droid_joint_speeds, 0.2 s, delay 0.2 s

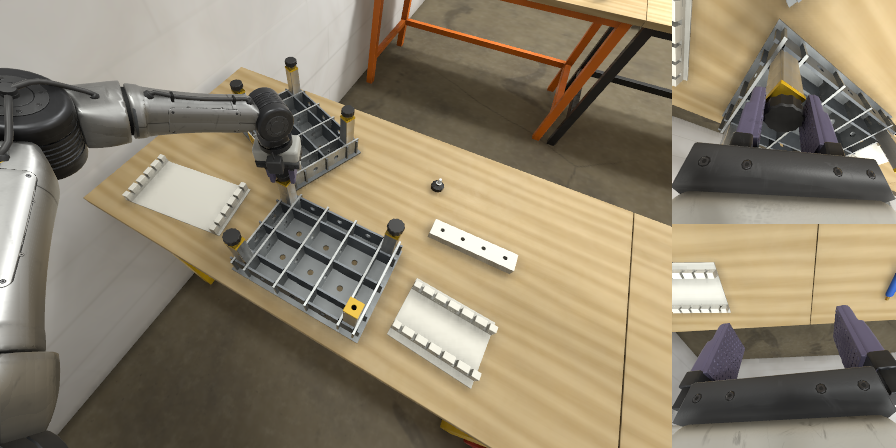R joints -32 128 14 102 119 -63 20, 480 -450 310, 0 0 -100, 0 -100 0, 94. L joints 99 44 -121 85 99 -66 57, 586 317 161, 0 0 -100, 33 -94 0, 37. Torso joints 374. Base. Head 23 60. Camera 221 26 706, 46 19 -87, 39 -92 0

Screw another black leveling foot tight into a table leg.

[0.01, 0.00, 0.00, 0.00, 0.00, 0.00, 0.00, 0.00, -0.04, 0.02, 0.06, 0.00, -0.03, -0.03, -2.04, 0.71, -0.001, 0.000, 0.000, 0.00, 0.00, 0.00]
